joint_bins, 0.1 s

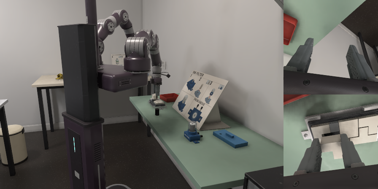R joints -31 74 10 48 0 48 -119, 523 91 882, 0 0 -100, -50 -87 0, 38. L joints 10 43 9 97 3 8 -13, 561 277 994, 37 6 -93, -1 100 6, 63. Torso joints 812. Base. Camera -666 -948 1284, 68 69 -25, 71 -71 -1

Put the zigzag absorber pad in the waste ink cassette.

128 129 128 127 128 128 128 94 128 128 128 128 128 128 128 172 128 128 128 128
